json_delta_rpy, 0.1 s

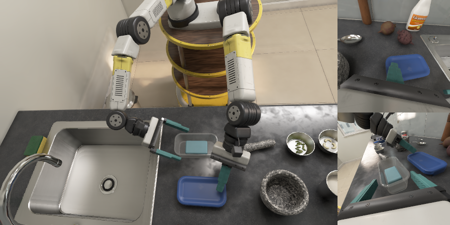R 819 -105 47, 19 89 -41, 98 -21 0, 110. L 975 35 53, 67 -26 -69, -36 -93 0, 0. Camera 1130 11 803, -50 -20 -84, -9 98 -18

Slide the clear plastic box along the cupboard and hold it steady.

{"right": {"position": {"x": 0.5, "y": 3.8, "z": -7.0}}, "left": {"position": {"x": 0.6, "y": -0.4, "z": -3.8}, "rotation": {"roll": 0.0, "pitch": 0.0, "yaw": -0.2}}}
